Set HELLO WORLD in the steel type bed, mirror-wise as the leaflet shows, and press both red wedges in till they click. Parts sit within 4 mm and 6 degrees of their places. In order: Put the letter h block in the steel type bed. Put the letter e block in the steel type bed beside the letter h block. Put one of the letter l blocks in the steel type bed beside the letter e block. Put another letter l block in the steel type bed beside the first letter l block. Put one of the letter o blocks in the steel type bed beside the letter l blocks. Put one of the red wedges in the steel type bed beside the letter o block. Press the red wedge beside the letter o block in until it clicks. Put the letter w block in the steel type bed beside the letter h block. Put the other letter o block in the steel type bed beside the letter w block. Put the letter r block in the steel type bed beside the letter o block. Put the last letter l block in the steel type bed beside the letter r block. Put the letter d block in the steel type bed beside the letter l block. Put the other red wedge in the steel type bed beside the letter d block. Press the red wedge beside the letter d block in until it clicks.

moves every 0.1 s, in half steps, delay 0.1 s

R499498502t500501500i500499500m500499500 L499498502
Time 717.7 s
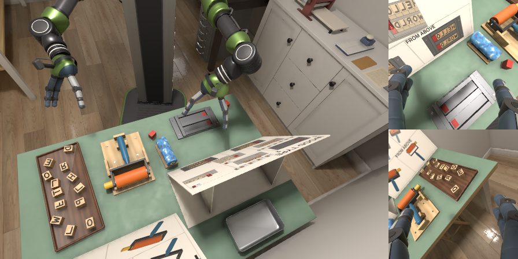C558 R411651358504564423412539528126t500425646i512574647m488574647e417590483 L528651351484583447405502532126t500575645i512426647m488426647e525592456

Rt500502499i500497500m500497500
Rt500515504i500483505m500483505
R500500503t500524506i500483505m500483505
Rt500524505i500483504m500483504
Rt500522502i500483502m500483502
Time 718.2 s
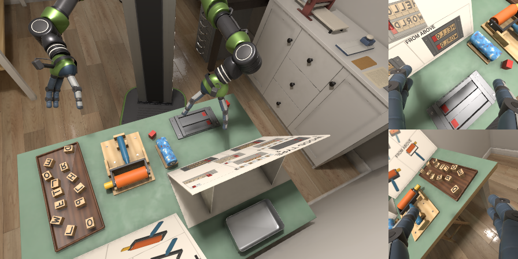C558 R411650358504564423412539528107t500438649i512562650m488562650e417590483 L528651351484583447405502532126t500575645i512426647m488426647e525592456

Rt500516500i500483502m500483502
Rt500514499i500484501m500483501
Rt500511498i500488500m500483500
Rt500509497m500483499
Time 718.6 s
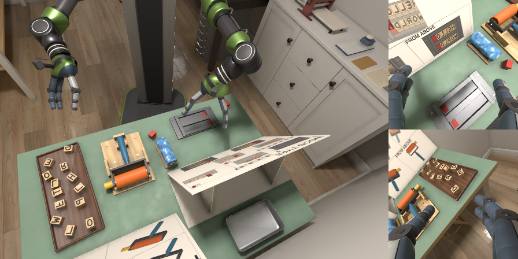C558 R411651358504564423412539528068t500460651i512544653m488544653e417590483 L528651351484583447405502532126t500575645i512426647m488426647e525592456

Rt500508497i500495499m500483498
Rt500508496i500495498m500484497
Rm500484496
Ri500496498m500484495
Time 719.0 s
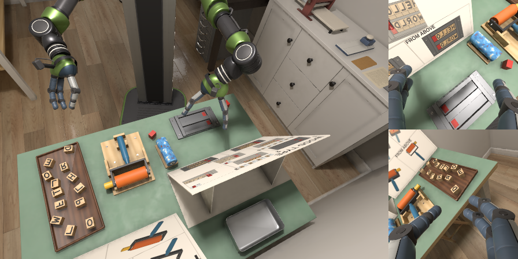C558 R411651358504564423412539528038t500473647i512533652m488522651e417590483 L528651351484583447405502532126t500575645i512426647m488426647e525592456

Ri500495498m500485495
Ri500495498m500485494
Ri500495498m500485493
Ri500496497m500486492
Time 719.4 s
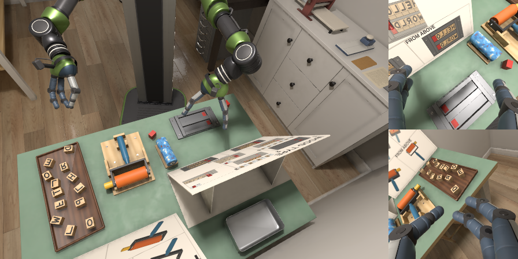C558 R411651358504564423412539528022t500476645i512527649m488503645e417590483 L528651351484583447405502532126t500575645i512426647m488426647e525592456

R500498503i500497498m500487491
Rm500490493
Rm500493493
R499498502m500495494
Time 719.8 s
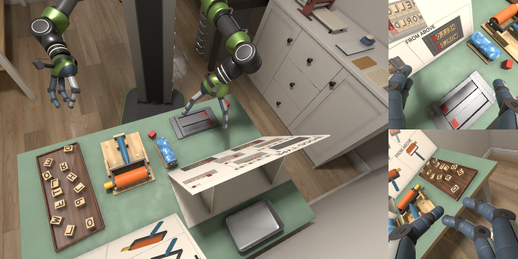C558 R411651358504564423412539528012t500476645i512523647m488487635e417590483 L528651351484583447405502532126t500575645i512426647m488426647e525592456

Rm500497495
Rm500497495
Rm500497495 Lt500499499i500501499m500501499
Rm500497495 Lt500493502i500509503m500509503
Rm500498495 Lt500476507i500517505m500517505
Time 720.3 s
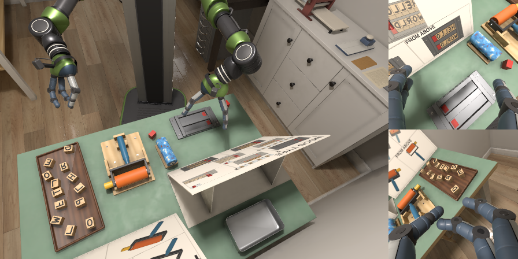C558 R411650358504564423412539528010t500476645i512523647m488482628e417590483 L528651351484583447405502532126t500575645i512426647m488426647e525592456

Rm500498495 Lt500476505i500517504m500517504
Rm500498495 Lt500476504i500517503m500517503
Rm500498495 Lt500484501i500517502m500517502
Rm500498495 Lt500486499i500517501m500517501
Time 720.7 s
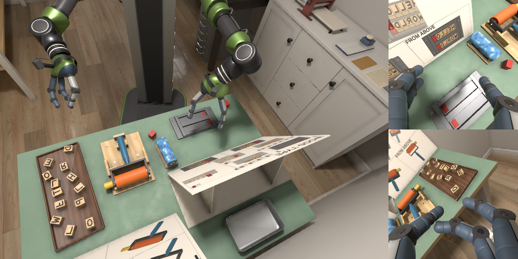C558 R411650358504564423412539528009t500476645i512523647m488480623e417590483 L528651351484583447405502532093t500553651i512442651m488442651e525592456

Rm500498495 Lt500489498i500516500m500517500
Rm500499495 Lt500491497i500512499m500517499
Rm500499495 Lt500491497i500509499m500517499
Rm500499495 Lt500491496i500507498m500516497
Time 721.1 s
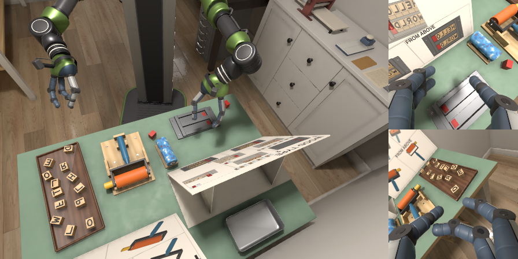C558 R411650358504564423412539528008t500476645i512523647m488479618e417590483 L528651351484583447405502532057t500536650i512462652m488462652e525592456

Rm500499495 Lt500492497i500506498m500516497
Rm500499495 Li500506498m500516496
Rm500500495 Li500505498m500515495
Rm500500495 Li500505497m500515494
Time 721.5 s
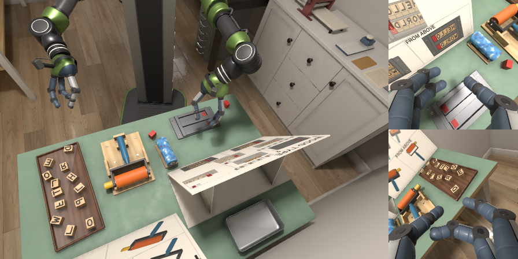C558 R411650358504564423412539528008t500476645i512523647m488477611e417590483 L528651351484583447405502532030t500525646i512472649m488484649e525592456

Rm500500495 Li500504498m500515494
Rm500500495 Lm500514493
Rm500500495 L500498503m500514492
Rm500500495 Lm500513491
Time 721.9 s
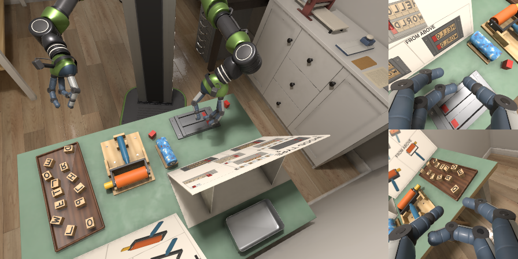C558 R411650358504564423412539528008t500476645i512523647m488477605e417590483 L528651351484583447405502532018t500524646i512477647m488502641e525592456

Rm500501495 L499498504m500511492
Rm500501496 Lm500508493
Lm500505494
Lm500503495
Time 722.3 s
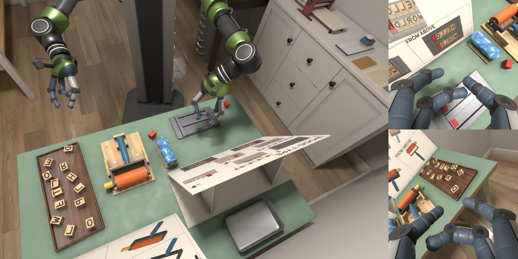C558 R411650358504564423412539528008t500476645i512523647m488478599e417590483 L528651352484583447405502532011t500524646i512477647m488516632e525592456

Lm500502495
R496498505502498504500 L502494507498504496500m500502495
R488496509504494511500 L505490516497512490500m500502495
R475492514511484523500 L509480534495526476500m500502495
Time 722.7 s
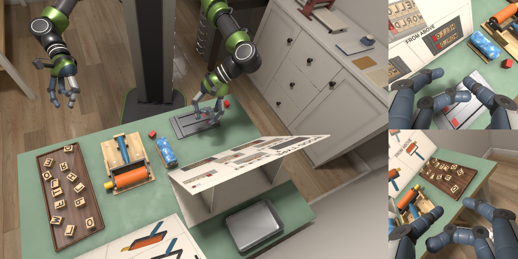C558 R411650358504564423412539528008t500476645i512523647m488478598e417590483 L528651352484583447405502532009t500524646i512477647m488519626e524592456

R460490520517472538500 L514468555493540460500m500502495
R444486525525460551500 L518462576491556446500m500502495
R432484532532452561500 L522464594490570433500m500502495
R421482536536444566500 L525474603494578428500m500501495
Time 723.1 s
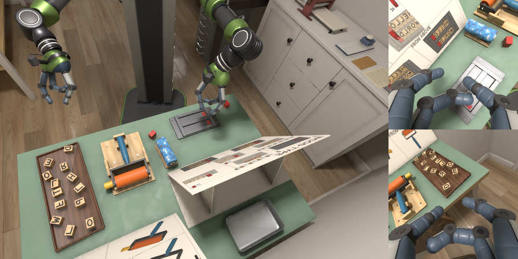C558 R405649362501572430402515514008t500476645i512523647m488478598e418590481 L531646361491584446420526554008t500524646i512477647m488521620e522592462

R415482537538440566500 L525488608499582424500m500501495
R414484538536436566500 L525500601506580428500m500501495
R415486537532432564500 L522508591512574434500m500501495
R414490538527428565500 L518510573514560448500m500501495
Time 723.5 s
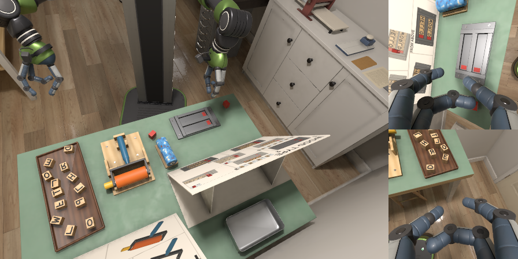C558 R391647368493583444405478479008t500476645i512523647m488478598e416591473 L535644378501585447469551580008t500524646i512477647m488522614e518591476

R414492538521426565500 L514510555513544462500m500500495
R416496540521426565500 L508506533509526477500m500500495
R417500538522426564500 L504504518m500500495
R420506538529424561500 Lm500500495
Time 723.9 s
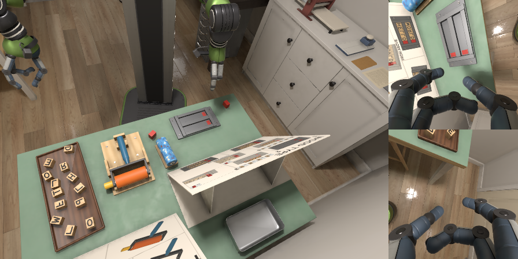C558 R376646374484585450436452440008t500476645i512523647m488478598e414592468 L537646387507587452500548588007t500524646i512477647m488523607e518590483

R421514536534424558500 Lm500500495
R419522535540424557500 Lm500500495
R421528533545426553500 Lm500499495
R426528532546430549500 Lm500499496
